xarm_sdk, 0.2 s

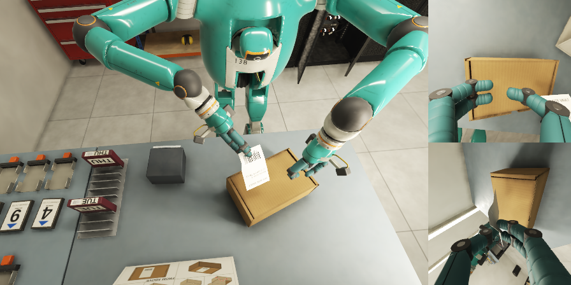R 527 -77 217, 45 60 -66, -69 -23 -69, 0, tips 0 -9 145, 12 3 146, -12 8 146. L 573 81 143, 15 -20 -97, 37 -90 24, 20, tips 0 19 130, 12 -18 131, -12 -18 131. Base. Camera 804 -164 717, -53 0 -85, 5 100 -3
right.set_servo_cartesian([527.2, -77.4, 216.7, -133.7, 18.1, -53.3])
right.set_gripper_position(0)
right.move_thumb(0.0, -8.6, 145.0)
right.move_index(11.5, 3.2, 146.1)
right.move_middle(-11.5, 7.9, 146.1)
left.set_servo_cartesian([573.0, 81.0, 142.9, 166.2, -3.8, 23.1])
left.set_gripper_position(136)
left.move_thumb(0.0, 19.3, 129.6)
left.move_index(11.5, -17.7, 130.6)
left.move_middle(-11.5, -18.0, 130.7)
base.move(0.0, 0.0, 0.0)

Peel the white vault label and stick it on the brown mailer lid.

right.set_servo_cartesian([546.3, -38.5, 201.0, -133.8, 18.1, -50.2])
right.move_thumb(0.0, -5.3, 143.8)
right.move_index(11.5, -2.3, 143.1)
right.move_middle(-11.5, 5.8, 145.4)
left.set_servo_cartesian([573.1, 80.9, 143.0, 166.1, -3.7, 23.1])
left.set_gripper_position(137)
left.move_thumb(0.0, 19.3, 129.7)
left.move_index(11.5, -17.0, 130.6)
left.move_middle(-11.5, -18.3, 130.8)
base.move(0.2, 0.0, 0.0)
